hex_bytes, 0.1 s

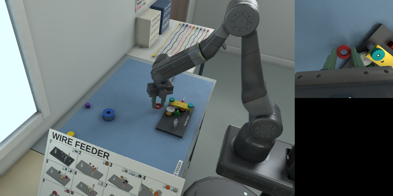R 105 786 893, 0 100 0, 95 0 30, 34. Base. Camera 1688, 4 64 77, 100 -7 0

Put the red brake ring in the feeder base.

6E0854760800800800C65800800800
